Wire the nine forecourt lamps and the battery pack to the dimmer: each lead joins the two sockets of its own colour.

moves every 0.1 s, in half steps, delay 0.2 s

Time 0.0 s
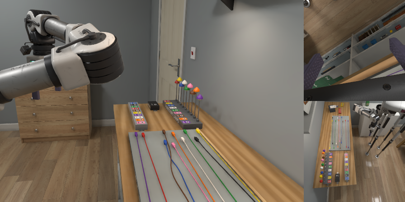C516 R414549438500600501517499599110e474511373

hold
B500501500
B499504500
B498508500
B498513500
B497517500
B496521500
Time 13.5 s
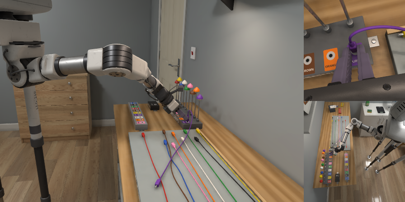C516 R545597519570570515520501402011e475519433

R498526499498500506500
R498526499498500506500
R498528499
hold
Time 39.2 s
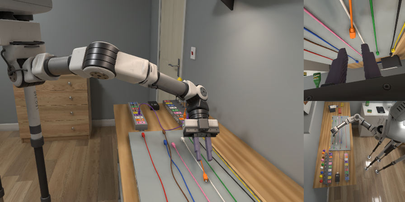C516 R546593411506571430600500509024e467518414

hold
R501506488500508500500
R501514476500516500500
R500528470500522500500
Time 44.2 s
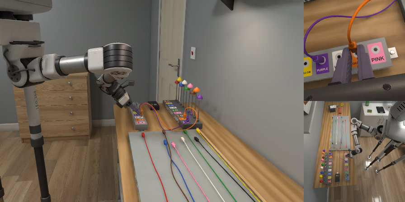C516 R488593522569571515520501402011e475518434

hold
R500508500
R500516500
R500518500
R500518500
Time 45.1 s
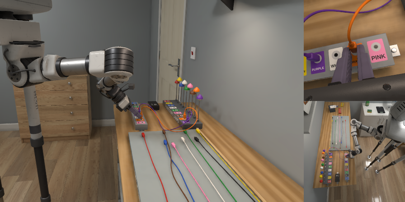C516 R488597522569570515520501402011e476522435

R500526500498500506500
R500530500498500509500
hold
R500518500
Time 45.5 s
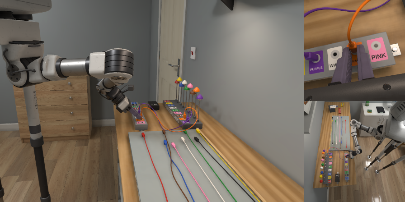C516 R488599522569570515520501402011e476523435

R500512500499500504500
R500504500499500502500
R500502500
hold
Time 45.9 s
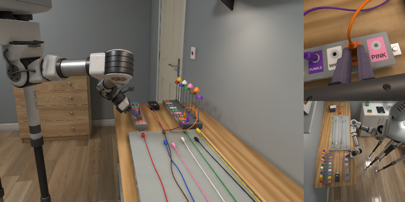C516 R488599522569570515520501402011e476523435

hold
R500502500499498502513
hold
hold
hold
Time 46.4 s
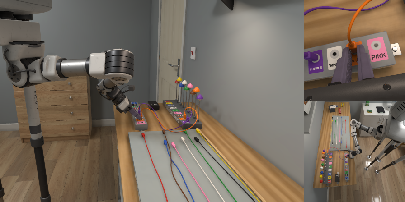C516 R488599522569571515520501402011e476523434

R500500500500500500500
hold
R500492500
R497480500e497482500
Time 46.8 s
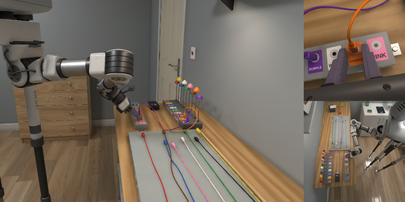C516 R488599522569571515520501402024e476523434

R494456498e492466497
R488426496500502503500e486450485
R491406488498510509500
R499400482497520518500
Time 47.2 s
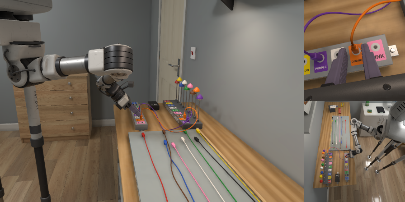C516 R486590521568571515520501402024e474516433

R511418471497532530500
R524444463499544542500
R534470458503552550500
R536490457506554552500
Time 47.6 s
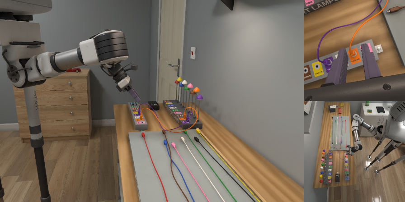C516 R488572516554584500498502400024e471508427

R538500456511554553500
R539502457518554550500
R540504455523554547500
R540504455527554545500
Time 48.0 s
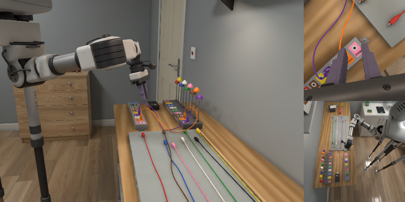C516 R496571507517598494459502409024e470515421

R539502457531554543500
R539502457536554539500
R539502457539554534500
R541502458543554529500
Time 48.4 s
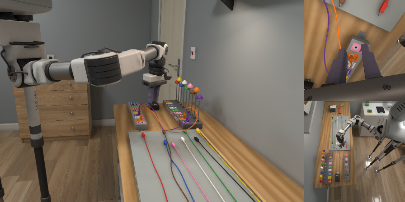C516 R505571497487598516426501433024e466526411

R540506460544554525500
R538514458546554522500
R534532463543548516500
R529556471536538509500
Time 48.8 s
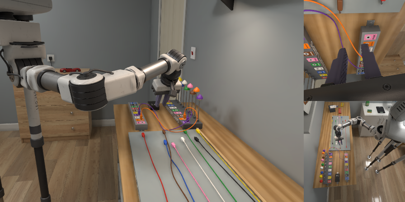C516 R514572488482583553405501468024e457541398

R517574483524524505500e457584481
R507580490512512501500e469570495
R502570497
R500550500
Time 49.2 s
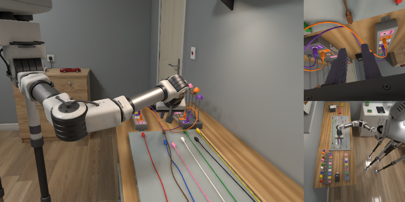C516 R518586484491570571401500487024e448558393

R499528502500500500500
hold
hold
hold
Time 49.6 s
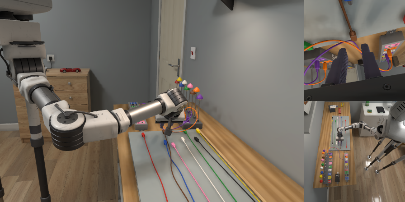C516 R518593484492570571401501488024e447562394

R498506509
R497514520500502500500
R496526529500504500500
R496532529500504500500
R497528518
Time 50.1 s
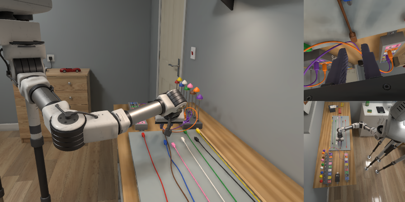C516 R518595487492570571401501489024e447563395

R498520506
R500510500
hold
hold
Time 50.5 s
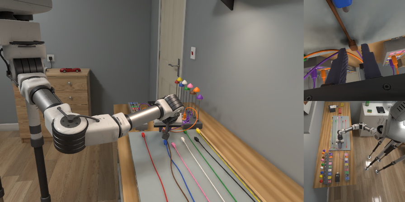C516 R517600490493570571401501490024e447566396

R500500500498500499476
hold
R500500500500500500500
hold
hold
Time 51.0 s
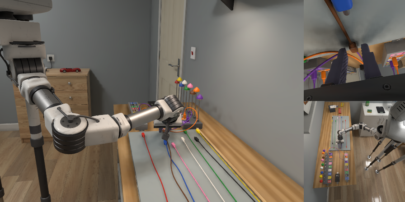C516 R517600490494570571401501490017e447565396

hold
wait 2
R502490491
R502478484
R503450482
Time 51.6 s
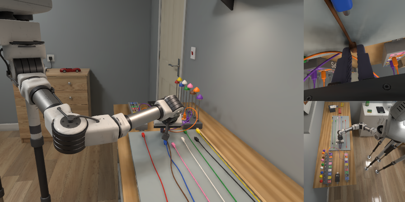C516 R517600489493570571401501490011e447565395

R503424485
R506404499493492500500
R510396517482482497500
R517412537470468493500
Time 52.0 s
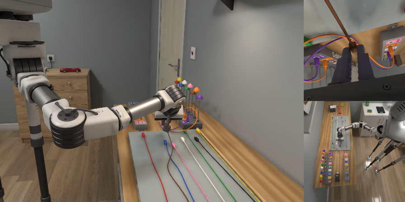C516 R518585486492571569401501488011e449557394

R524438552459456488500
R525466563453448483500
R526486566452444477500
R529498566454444471500
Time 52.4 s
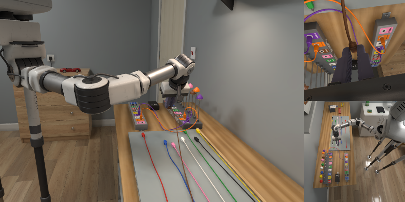C516 R522571497482588543409501459011e467535411

R529500566458444466500
R529500566461444462500
R529500566465444457500
R529500566470444453500e509472572
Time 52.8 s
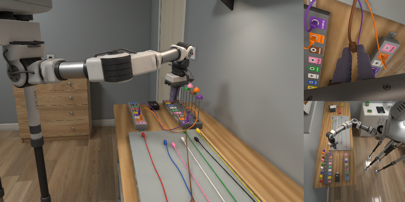C516 R528571511494600507434501425011e476522436

R529500566474442451500
R530500567481444449500
R530500567486444448500
R529504566492444447500
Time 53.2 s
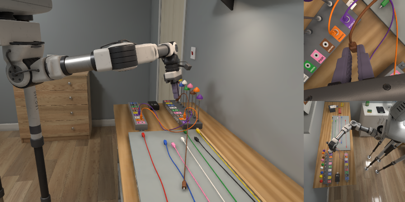C516 R534571525530595492471501404011e477516448

R527514565496444448500
R524536555500452456500
R516560542505464466500
R509578524505478479500
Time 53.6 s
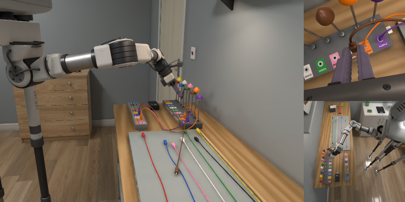C516 R540574539563578506510500400011e477516449

R504582511504488491500
R500566503
R500542500
R498520499
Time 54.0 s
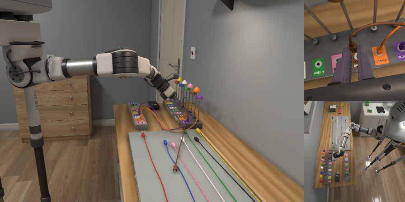C516 R541589542569571516521502402011e479525448

hold
hold
hold
R500508500
R500516500498500499500
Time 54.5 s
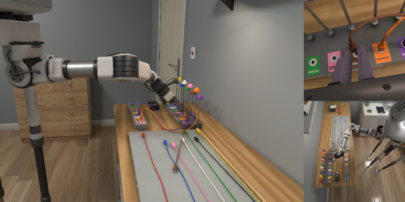C516 R541592542569571516521502402011e479527448

R497520500
R497520500
R500518500
R500518500
